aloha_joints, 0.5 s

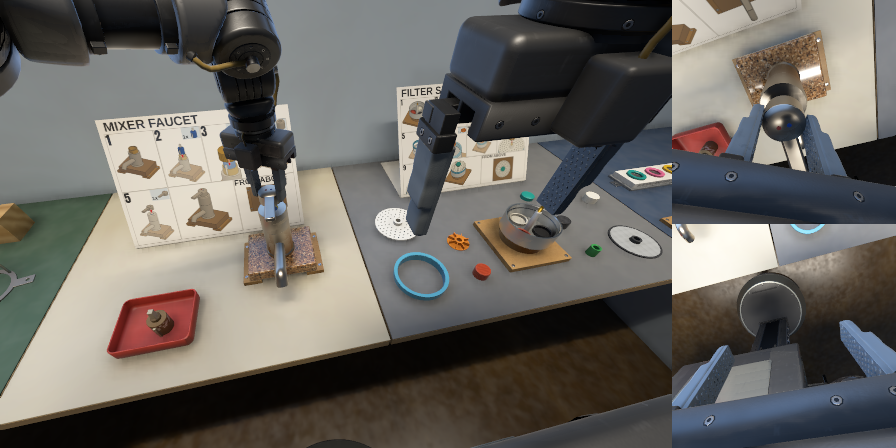R joints 155 31 -88 130 -72 65 -158, 268 -170 393, 0 0 -100, 0 -100 0, 110. L joints 122 -3 -117 75 -70 39 -43, 563 25 207, 0 0 -100, -50 -87 0, 41. Torso joints 702. Base. Camera 129 -17 540, 69 -14 -71, -20 -98 0
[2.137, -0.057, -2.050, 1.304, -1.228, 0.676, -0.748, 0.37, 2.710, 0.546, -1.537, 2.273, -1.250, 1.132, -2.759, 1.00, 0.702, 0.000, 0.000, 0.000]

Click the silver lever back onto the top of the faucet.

[2.077, -0.048, -2.052, 1.331, -1.198, 0.609, -0.720, 0.28, 2.707, 0.544, -1.545, 2.268, -1.255, 1.128, -2.771, 1.00, 0.702, 0.000, 0.000, 0.000]
